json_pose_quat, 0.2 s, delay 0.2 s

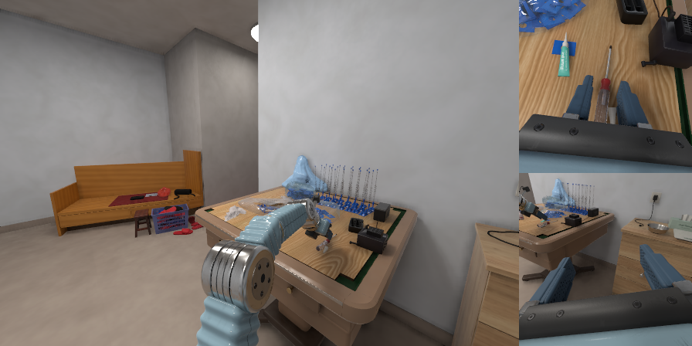R 316 -256 170, 90 44 -7, 44 -86 26, 94. L 694 372 54, 77 0 -64, 0 -100 0, 36. Camera 37 66 420, 69 70 -18, 71 -70 0
{"right": {"position": [0.316, -0.256, 0.170], "rotation": [0.063, -0.685, -0.258, -0.679], "gripper": 0.094}, "left": {"position": [0.694, 0.372, 0.054], "rotation": [0.001, 0.905, -0.001, 0.425], "gripper": 0.036}}

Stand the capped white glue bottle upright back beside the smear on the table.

{"right": {"rotation": [0.063, -0.684, -0.258, -0.679]}, "left": {"position": [0.699, 0.370, 0.050], "rotation": [0.003, 0.906, -0.006, 0.424]}}
